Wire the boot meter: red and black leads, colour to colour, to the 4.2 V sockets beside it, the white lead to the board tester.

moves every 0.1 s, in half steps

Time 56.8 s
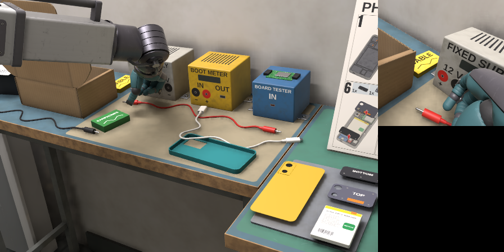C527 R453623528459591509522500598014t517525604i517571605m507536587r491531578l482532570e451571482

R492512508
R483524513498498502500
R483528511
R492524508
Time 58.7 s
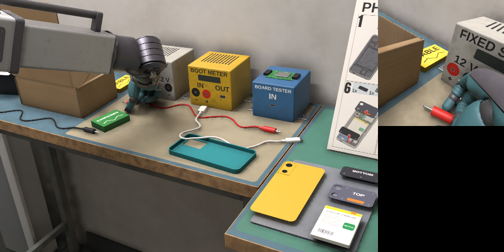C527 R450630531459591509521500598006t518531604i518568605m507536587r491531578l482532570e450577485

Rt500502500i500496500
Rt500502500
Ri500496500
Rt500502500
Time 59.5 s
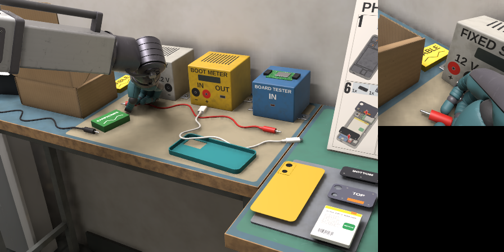C527 R450631531458591509521500598000t518535603i519562604m507536587r491531578l482532570e450577485

Ri500496500
Rt499502501i500496500
Rt500499500i500499500
Rt500502498i501497498m500499498r500500498l501500499
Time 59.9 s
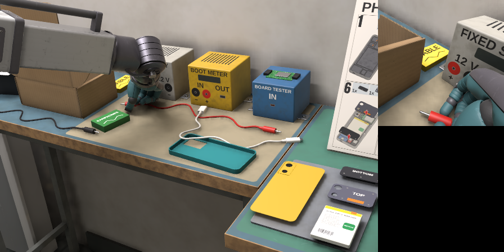C527 R450630530458591508521500598000t518536604i519560604m507536587r491531578l482532570e450577485

Rt500505497i501494496m500498496r500499496l501499496
Rt500507497i501494496m500498496l502499496
Rt500507497i501493496m500498496r500499496l502499496
Ri501493497m500498496r500499496l502500496
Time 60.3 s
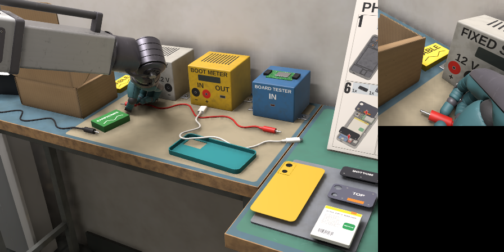C527 R450631530458591508521501598000t518536603i519559603m507534583r492530575l483531566e450577485

Rm500498496r500499496l501499496
Rt500507497m500499496r500499496l501499496
R502502502m500499496r500499496l500499496
R502498502m500499496r500499496
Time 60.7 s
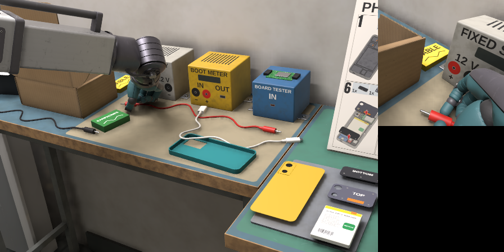C527 R450631530458591508521501598000t518537603i519558603m507532578r492529571l484530561e450577485

R500492502m500499496r500499496
R500484500t500506497i501494497m500499496r500499496l500501499
R498480496t500503498i501496498m500500497r500500496l500501499
R498486496i501497499m500501498
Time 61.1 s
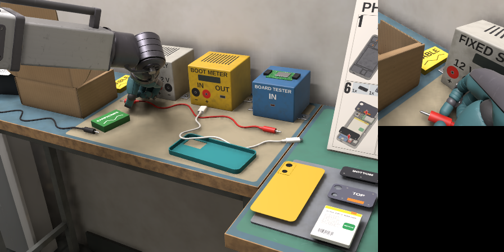C527 R450628530458591508521501598000t518537604i519559604m507531573r492528567l483530558e449575485

Rl501501501
Rt500502498m500501500r500501499
Rm500501501l500500502
R502498498t500503498i500495497l500500502
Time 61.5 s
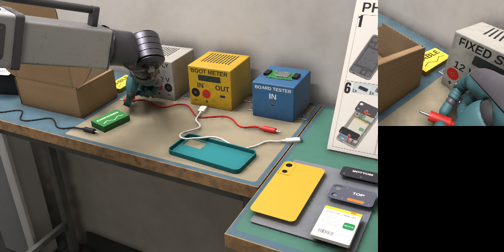C527 R450627530458591508521501598000t518537604i519559604m507533573r492529566l483531558e449574484

R509486486500504502500t500504498m500500499r500501498l500500501
R517474477498510504500t500505497i501494496m500500498r500500497l501500500
R517470481496520508500i501494497l501500499
R511476491495528510500m500500498
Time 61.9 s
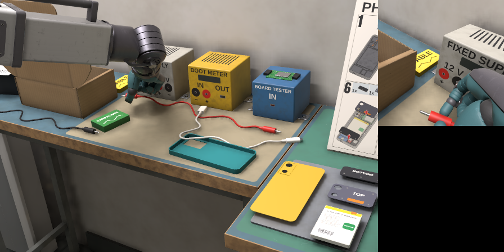C527 R452622527456589510528503596000t518537604i519559604m507533571r492529565l483531558e450570481

R506484496495532512500
R506490498493534514500
R506494498493534514500
R504498500493534514500
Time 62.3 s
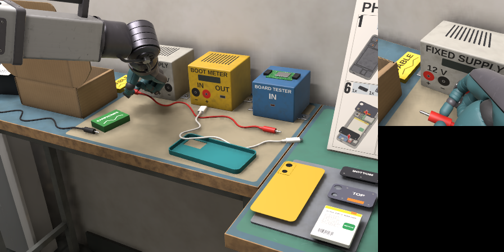C527 R453620526452586517548509587000t518537604i519559604m507533570r492529565l483531557e447568478

R504500500493534514500
R504500498495534514500
R504500498495534512500
R502500498493534512500
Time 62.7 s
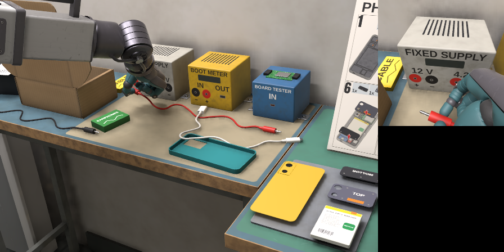C527 R454619526449582526567519572000t518537604i519559604m507533570r492529565l483531557e443567477

R502502498493534514500
R504502500493534514500
R504500500493534514500
R502500500493534514500
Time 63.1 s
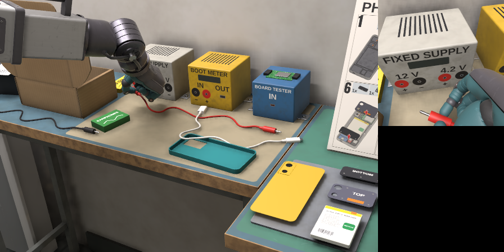C527 R454619526449578537581530550000t518537604i519559604m507533570r492529565l483531557e439566477

R502500498493534514500
R502500498493534514500
R502500500493534514500
R502500500493534512500
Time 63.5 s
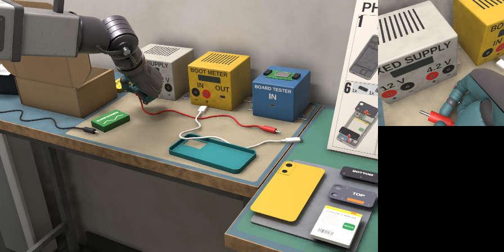C527 R455619526451574546587541526000t518537604i519559604m507533570r492529565l483531557e436565478

R502500500493534512500
R502500500495534514500
R504500498495534514500
R504500498493534514500
